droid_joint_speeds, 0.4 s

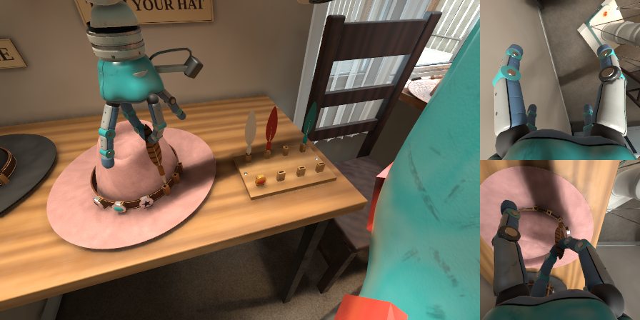R joints 59 46 -64 104 70 -89 -34, 438 -188 155, 3 0 -100, -18 98 -1, 126, tips 0 -80 120, 6 0 122, 0 75 122, -5 0 122. L joints 62 93 -36 113 -72 106 -50, 362 415 415, 0 0 -100, 0 -100 0, 126, tips 0 73 123, 73 0 123, 0 -73 123, -73 0 123. Torso joints 528. Base. Head -50 40. Camera 131 -65 351, 49 -58 -65, -76 -65 0

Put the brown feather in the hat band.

[-0.01, -0.02, -0.01, -0.05, -0.02, 0.02, -0.03, 0.00, 0.000, 0.000, 0.000, 0.000, 0.000, 0.000, 0.000, 0.000, 0.000, 0.000, 0.000, 0.000, 0.00, 0.00, 0.00, 0.00, 0.00, 0.00, 0.00, 0.00, 0.000, 0.000, 0.000, 0.000, 0.000, 0.000, 0.000, 0.000, 0.000, 0.000, 0.000, 0.000, 0.000, 0.000, 0.000, 0.000, 0.00, 0.00]
